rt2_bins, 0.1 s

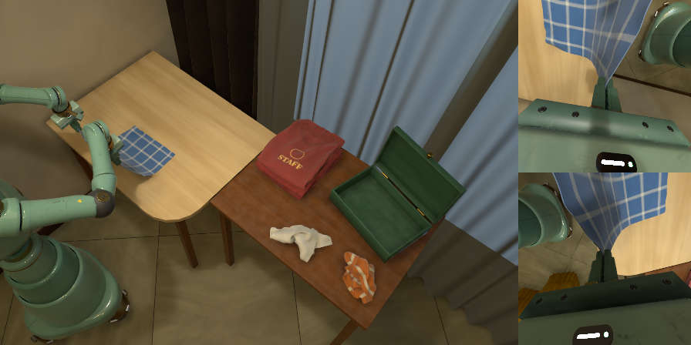R 478 -103 232, 11 0 -99, 99 0 11, 2. L 476 152 231, 10 0 -99, -99 0 -10, 2. Base. Camera 135 -1121 1615, 41 34 -84, 66 -75 2

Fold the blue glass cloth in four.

0 128 129 136 128 128 128 253 129 128 135 128 128 128 255 128 128 128
